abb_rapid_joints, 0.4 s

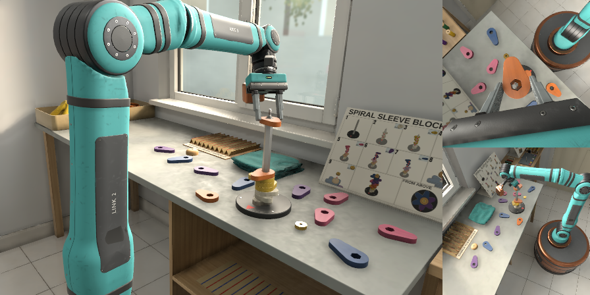R joints -10 -2 96 -20 102 -52, 581 17 280, -21 -37 -90, -87 49 0, 55. Base. Camera -186 -596 467, 66 70 -28, 73 -68 3
MoveAbsJ [-10.0,-2.1,95.9,-19.6,102.1,-51.9], vmax, fine, tool0;
g_MoveTo 54.9;
Set_base [0.0,0.0,0.0];

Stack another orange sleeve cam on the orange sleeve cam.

MoveAbsJ [-13.4,1.8,103.8,-27.8,101.5,-45.9], vmax, fine, tool0;
g_MoveTo 48.8;
Set_base [0.1,0.0,0.0];
